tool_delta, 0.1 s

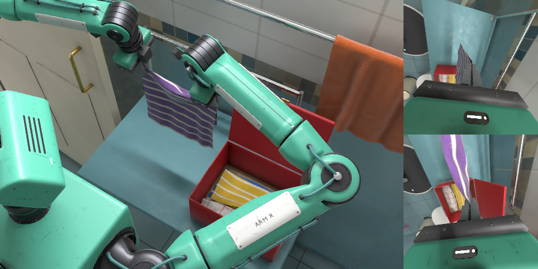R 19 904 738, 12 97 20, 50 -23 84, 3. L -173 906 855, 12 97 20, 50 -23 84, 3. Base. Camera 1328, -1 82 57, 100 1 0

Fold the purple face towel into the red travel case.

R465477497503500500502 L464478496503500499497 B500500500
